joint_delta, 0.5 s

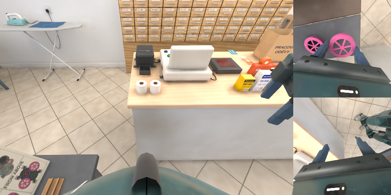R joints 82 77 -57 124 -77 111 -17, 334 -328 315, 0 1 -100, -91 41 1, 88. L joints 66 97 -98 72 -76 60 -141, 254 683 65, 0 0 -100, 93 -38 0, 76. Torso joints 497. Base. Head 0 45. Camera 111 0 568, 71 0 -70, 0 -100 0

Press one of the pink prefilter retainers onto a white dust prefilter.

R519505476501501492498500 L583630656634421727557490 T501 B500500500
